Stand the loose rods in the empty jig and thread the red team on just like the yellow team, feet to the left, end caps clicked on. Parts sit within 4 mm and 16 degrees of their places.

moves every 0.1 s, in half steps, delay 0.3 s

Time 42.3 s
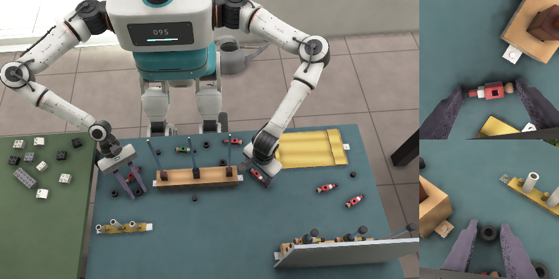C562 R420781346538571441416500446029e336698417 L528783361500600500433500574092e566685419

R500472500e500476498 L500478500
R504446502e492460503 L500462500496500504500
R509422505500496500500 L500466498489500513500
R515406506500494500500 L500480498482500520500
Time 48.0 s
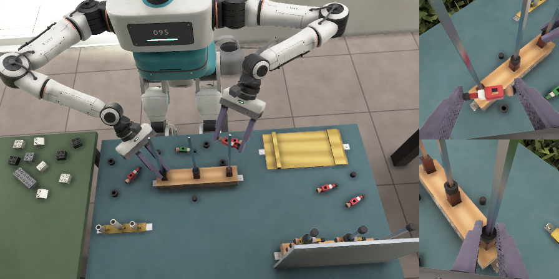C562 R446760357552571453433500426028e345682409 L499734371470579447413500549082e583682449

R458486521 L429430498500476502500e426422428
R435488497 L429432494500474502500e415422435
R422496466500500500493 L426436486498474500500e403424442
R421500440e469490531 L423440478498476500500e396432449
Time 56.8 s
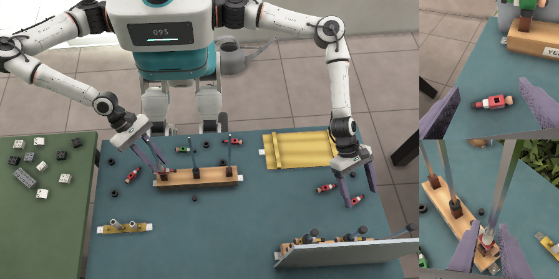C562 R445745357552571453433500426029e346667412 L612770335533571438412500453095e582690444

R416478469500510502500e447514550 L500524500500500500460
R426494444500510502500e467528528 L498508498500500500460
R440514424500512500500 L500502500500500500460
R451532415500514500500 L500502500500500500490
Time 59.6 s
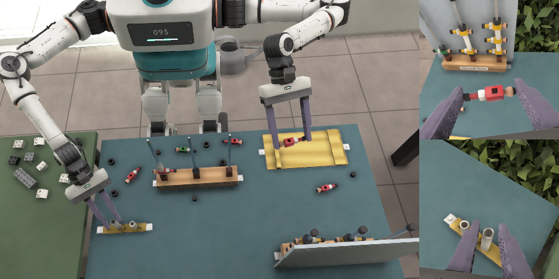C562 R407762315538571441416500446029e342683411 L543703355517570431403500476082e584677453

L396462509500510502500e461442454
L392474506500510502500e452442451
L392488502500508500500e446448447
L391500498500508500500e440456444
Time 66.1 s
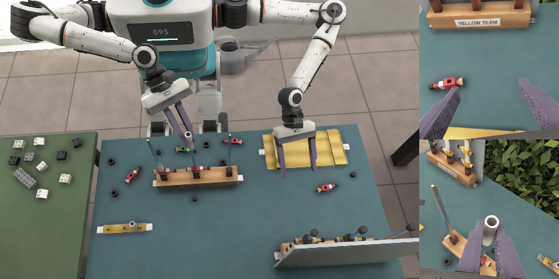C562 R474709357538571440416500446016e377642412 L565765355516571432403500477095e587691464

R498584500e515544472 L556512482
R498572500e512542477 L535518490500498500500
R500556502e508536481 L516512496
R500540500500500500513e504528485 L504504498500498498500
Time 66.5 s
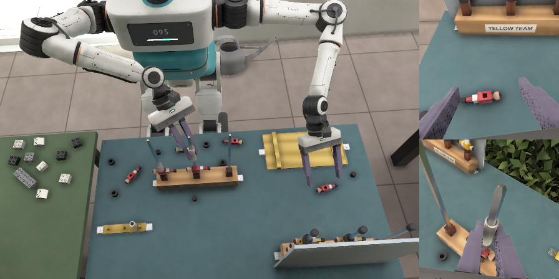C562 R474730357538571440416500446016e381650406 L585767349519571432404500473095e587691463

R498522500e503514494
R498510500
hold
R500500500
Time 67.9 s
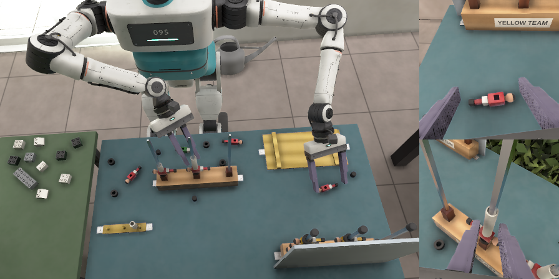C562 R471743362538571441416500446029e379658402 L589775347520571432404500472095e586692458

R414540521502484502500e376566529 L502502500500500500460
R413542511502482502500e372580546 L500502500500500500490
R413542499500482500500e380574563 L500502500500500500490
R412542487500484500500e399562573 L498496500500500500490
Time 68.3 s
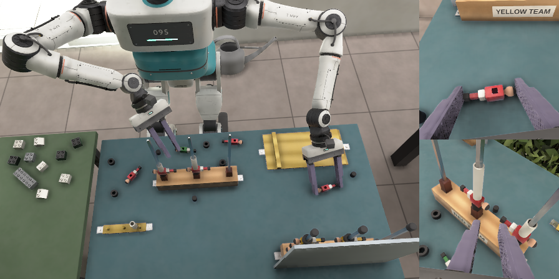C562 R453748370544570444421500438029e359662406 L589781347519571432404500472082e585692455

R415540477500484500500e419546573 L496474502
R418540471500484500500e446530560 L488444503
R426536470500486502500e466510542 L470422505500502500500
R437532473500490502540e479504528 L455414509500504500500
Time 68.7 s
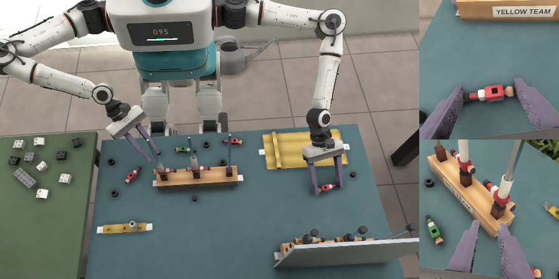C562 R434757371550571451430500428029e333678420 L589781347519571432404500472082e585692455

R455528479498494500540e490510515 L445410510500504500500
R475526489498496500540e496512504 L439412513500504500500
R489518495500498502540e498508500 L437414511500504500500
R496506498500500502540 L439414511500504500500
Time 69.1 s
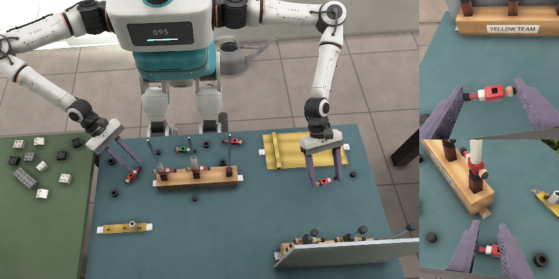C562 R417765365555571456438500422029e324682430 L583765348518571432403500474082e587691463

R500500500500500500527 L439414513500504500500
R500500500500500500500 L439414513500506502500
R500500500 L437414511500506502500
L437414511502506500500
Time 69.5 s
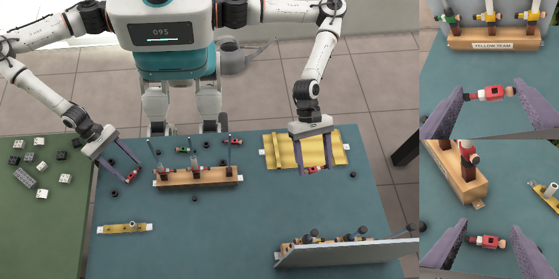C562 R414769363556571457439500421069e324684431 L569745351517571431403500477082e587690467

L439414511
L439414511500504500500
L439414513500506500500
L437414513500506500500
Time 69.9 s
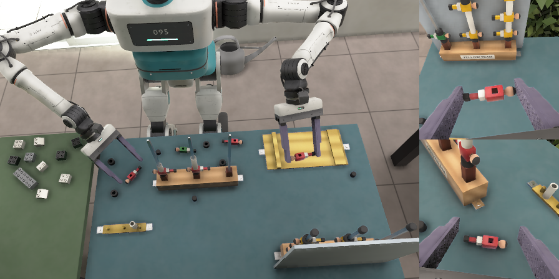C562 R414769364556571457439500421095e324684431 L556726354513571431402500481082e587687464

L433416511500506500500
L429422510500506500500
L420432507500506500500e472444449
L412442505500506502500
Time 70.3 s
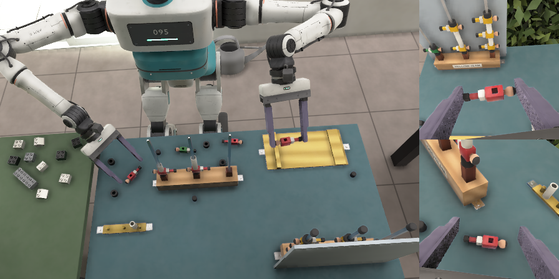C562 R414769364556571457439500421095e324684431 L542707357511571430401500484082e585681455

L404456504
L398472503500504500500
L393488499500506500500
L393500497500506500500e442454444
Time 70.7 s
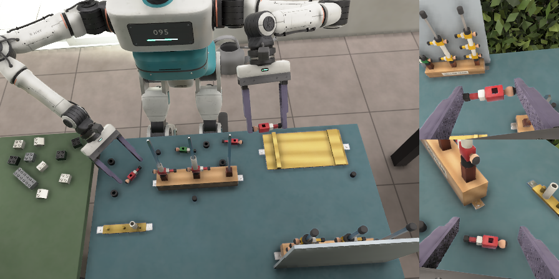C562 R414769364556571457439500421095e324684431 L524691359508571430401500489082e579669444

L395510495500506500500e436458445
L395514495e432466445
L403516494498504502500e432474449
L417518493e439482458
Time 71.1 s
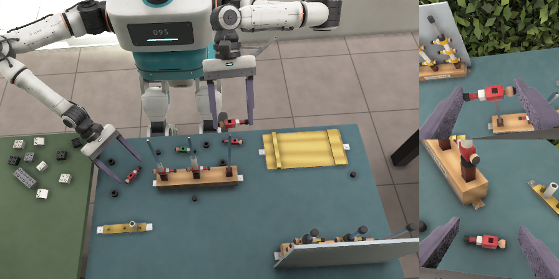C562 R414769364556571457439500421095e324684431 L501688360506571430400500492082e566658430

L442520488
L468518483500502500500
L487512489
hold
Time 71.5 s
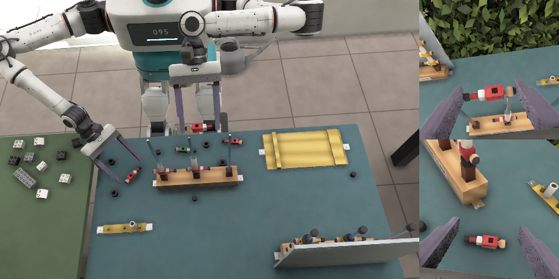C562 R414769364556571457439500421095e324684431 L480691359504571430400500494082e551651419

hold
hold
hold
hold
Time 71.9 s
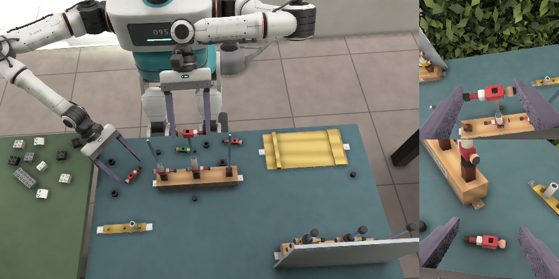C562 R414769364556571457439500421095e324684431 L475694357504571430400500495082e547652416

L502510500
R500504500 L502520502
R502526500e502526496 L502524502
R502548498e503544492 L500526500
R500552498 L500540498
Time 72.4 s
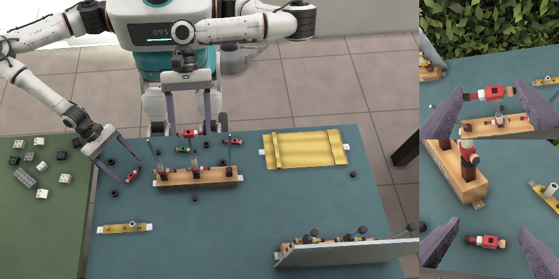C562 R414769364556571457439500421095e324684431 L476695357504571430400500495082e547652416

R500542500500500500460 L500560500
R500524500500500500460 L500580500
R500508500500500498460 L498592500e500534480
L498588500e498534480
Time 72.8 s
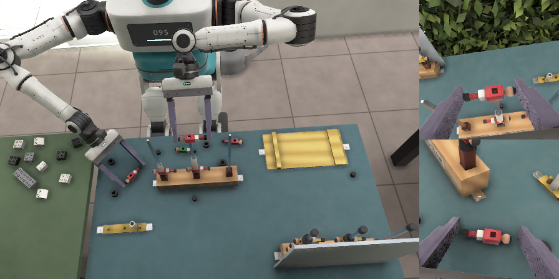C562 R414779363556571457439500421095e324691430 L476703357504571429400500495082e548655415

R500502500500500500460 L498576500e496532482
R500502500500500502490 L498560500e497526486
R500496500500500502490 L500542500500500500510e499520490
R502472502500502500490 L500524500e499514494
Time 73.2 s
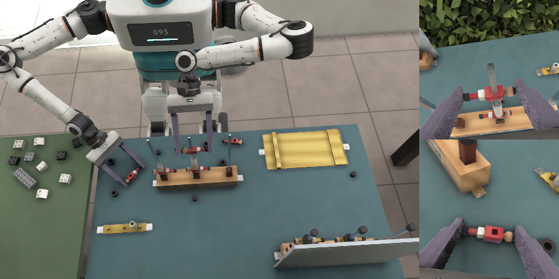C562 R414781363556570457439500420082e324693429 L475722357504571429400500495082e547663411

R508442501500506500500 L500510500e500506498
R518418502500512500500 Le500500500
R530404503500518500500
R534400502500524500500e505482493
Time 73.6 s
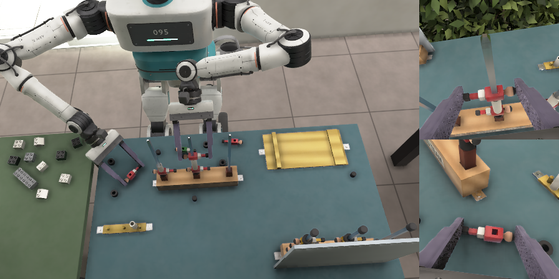C562 R414776363555571456438500421082e324692430 L475730357503571429400500495082e547667408

R539400504500526500500e514470478 L501500506
R541402504500528500500e524466465 L501496526
R541402504500530500500e539460454 L503498548
R539402504500530500500e547450451 L520526554500494500500
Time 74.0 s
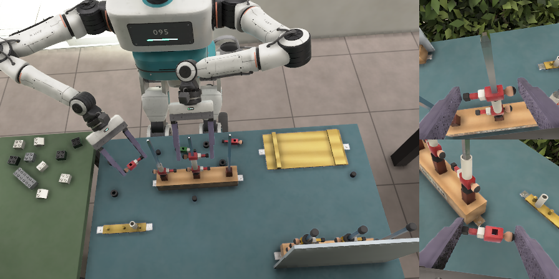C562 R421755364548571448427500432082e323688431 L475731357504571429400500495092e547667408

R539402504500532500500e557436450 L537560546500488500460
R539404504500532500500e569430452 L548582533500484500460
R538404502500532500500e576424460 L551588523500482500460
R538402502500532500500 L550590517502480500460
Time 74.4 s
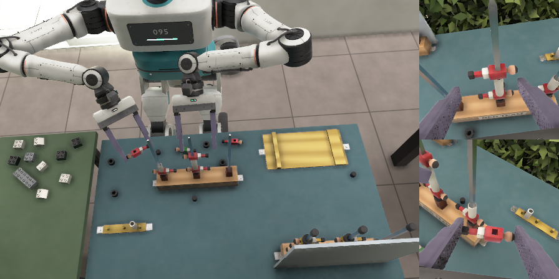C562 R429736365537571440415500447082e331678422 L477732366505571429400500493092e547667409

R538402502500530500500 L548588515502480500477
R538402502500528500500 L544580513500484500500e504548496
R538406496500526500500 L538570512500488500500e504540500
R529428475498522500500 L525556509500492500500e504534500
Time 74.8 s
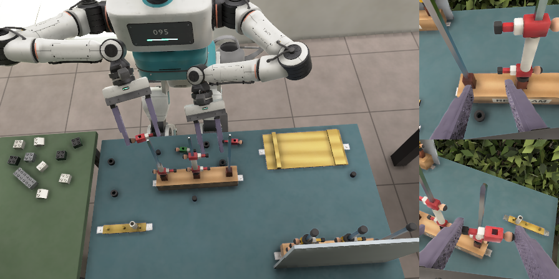C562 R438711366519571432404500473082e348662413 L489754371515571431402500478051e549678406

R521456455498516500500 L515542504
R511486451500510500500 L504522502
R504508461500506498500
R502512478498504498500
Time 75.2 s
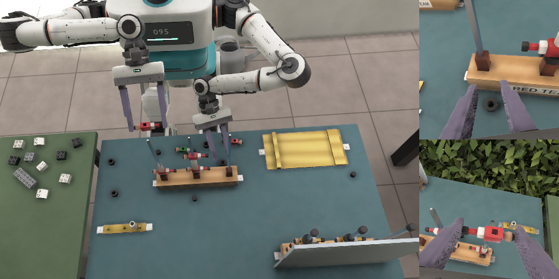C562 R446694362506571430400500491082e365649411 L497768374521571432404500470037e549688406

hold
L500498500500498500500
hold
hold
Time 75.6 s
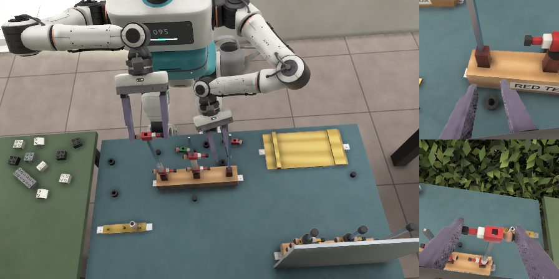C562 R447694355503571430400500496082e370649409 L497770374521571432404500471037e550690406

R498510500 L502526500
R498518502500498500500 L502550500502500500500
R498522500 L502552498
R498524500 L500542500500500500463e491520495
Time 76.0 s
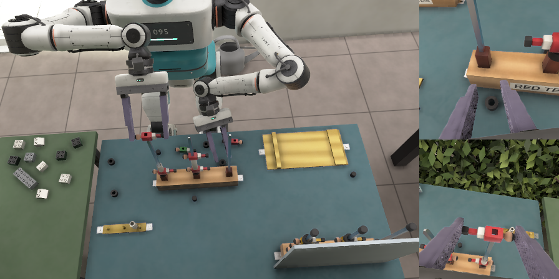C562 R447694355503571429400500496082e370649409 L497770374521571432405500470037e549690406

R500540500 L500524500
R500560500e503518490 L500510500
R502578500e506524485
R502590502
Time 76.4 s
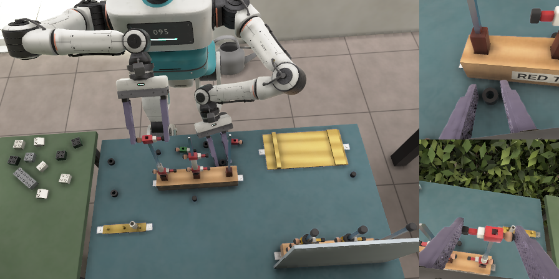C562 R446700356504571429400500495082e369651408 L497781374522571433405500470037e547696405

R500598500
R500596500 L502496500
R500586502 L506474497500504500500
R500574502e513532487 L511446493500506500500
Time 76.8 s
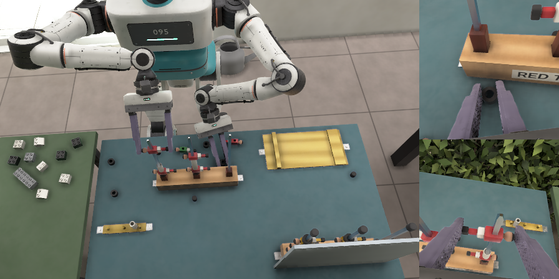C562 R446718356504571429400500495082e370657404 L497781374522571433405500469023e547697405

R500558502 L528426483500514500500
R500540500500500500510 L547418473500522500500
R500522502 L557420470500528500500e615452614
R500508500 L557420470500530500500e609486637
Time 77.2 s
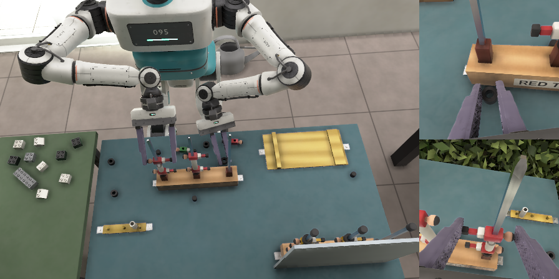C562 R447735356504571429400500495082e372667400 L498775373520571433404500472023e551692407

R500502500 L553416468500534500500
L545412469500536500500
L533406472498536500500
R500498504 L522402478498538500500
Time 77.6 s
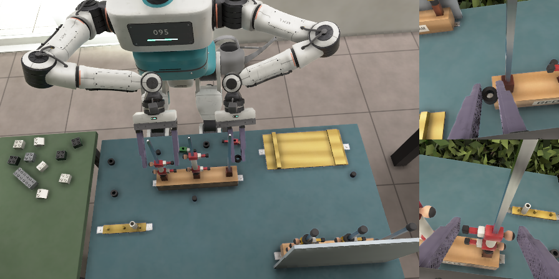C562 R446741356504571429400500495092e372670399 L511755366504572430400500495023e574682430

R497492525 L510402481500538498500
R487484546500498500500 L500402484500538498500
R453482535500488500500 L491400487500538500500
R425482512500476502460e382486545 L483396490500538500500e495470492
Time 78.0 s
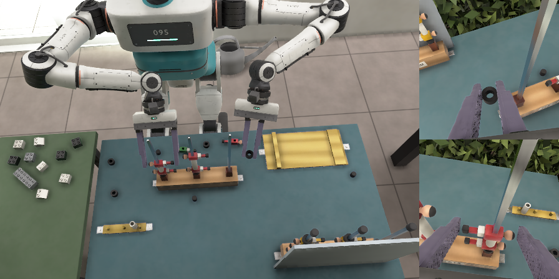C562 R446740357504571429400500495092e372670399 L518734360484571432403499522023e585682454

R414486489502468500460e358498568 L471396495500536498500
R422488468502466500460e364510579 L462402502500534498500
R446490443500466500460e405514567 L449420508500528500500
R470492425500466500470 L443440512500522502500
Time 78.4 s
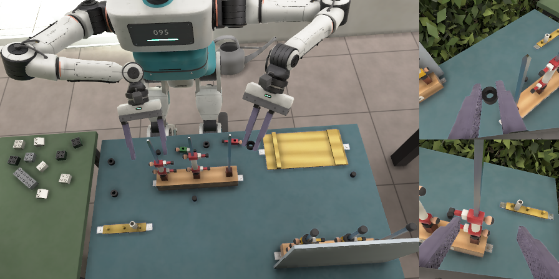C562 R435736362513571430402500482091e359667405 L515711357465571439413500549023e585679457

R489504413500466500500 L450470505500516500500
R498522408500468500500 L461494496500510500500
R496544410498480500500e522516476 L479502494
R493558418498492500500e529522469 L494502499
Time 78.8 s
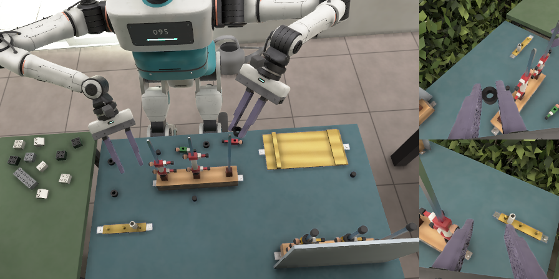C562 R424734349530571437410500457039e336670419 L504694359454571447424500565023e582670451

R492568426
R491572431
R489568437
R492562449
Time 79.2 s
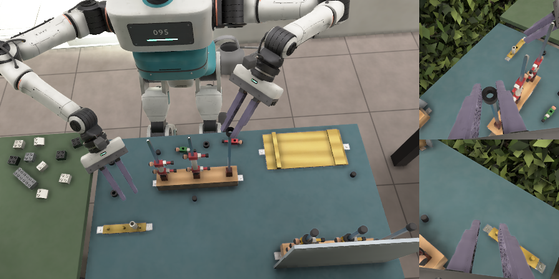C562 R423743332538571441416500446030e339674415 L500694358453571448426500567023e580668447

R496552466
R498540480
R499520492
R502506498
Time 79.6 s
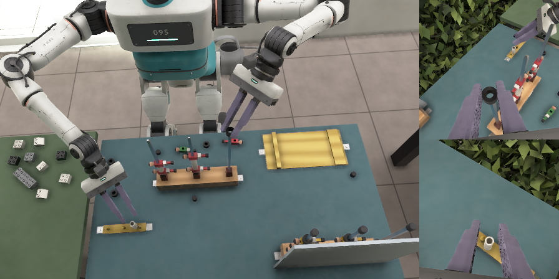C562 R420759317538571441416500446030e346682408 L500694358452571448426500567023e580668447

hold
hold
R500526500e508506495 L500508502
R500550500 L500516502
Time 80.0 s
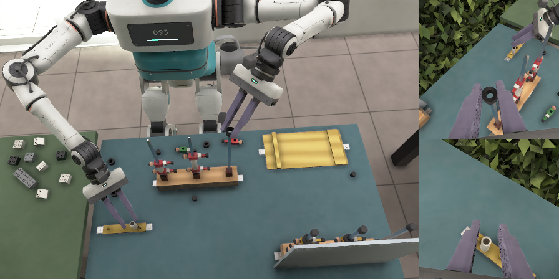C562 R420762315538571440416500446030e348686407 L500694358452571448426500567023e580668447

R500554500 L500522500
R500542500500498500470 L500526500
R500524500 L500540502
R500510500 L500560502
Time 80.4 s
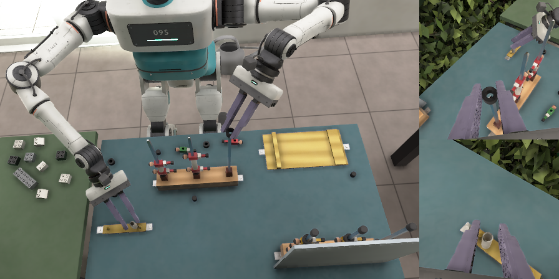C562 R420769315538571441416500446030e349688406 L500697358452571448426500567023e580669448

L500586500
L500604500e506522503
L500610502
R500496500 L500612502504500498500
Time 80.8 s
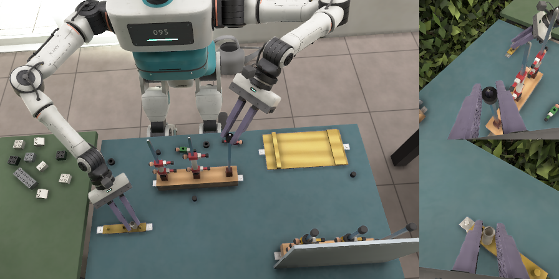C562 R420774315539571441416500445022e350692405 L500704359452570447426500567023e582673449

R500474500 L500612502
R502446502 L500612502
R507420511502498500500 L500610502e496514484
R512406519502496500500 L500608502504500498500
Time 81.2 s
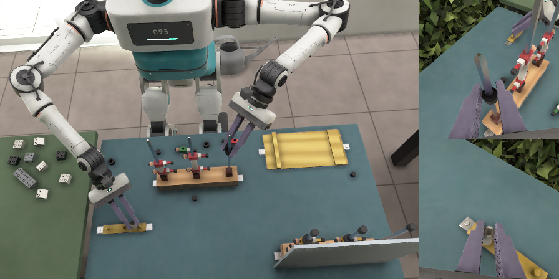C562 R420773315539571441416500445016e350691405 L500728358452571448426500567023e583678449

R515402527500494500500e480442520 L500598502
R517406530500492500500e484446520 L500588502e496528478
R517412530502492500500e486456520 L500570502
R517420526502492500500e486464520 L500552502
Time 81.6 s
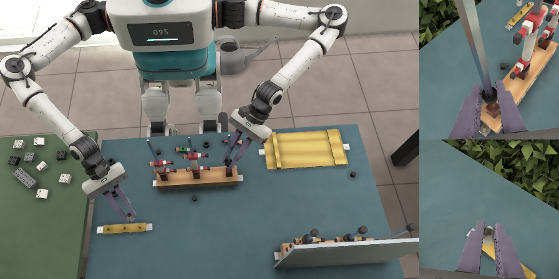C562 R422754318540571442417500444016e347683408 L500749358453571448426500567023e582682446

R513434523500492500500 L500522502500500500500
R510452517 L500504502500500502500
R507476507500498500500 L500502500
R502492502
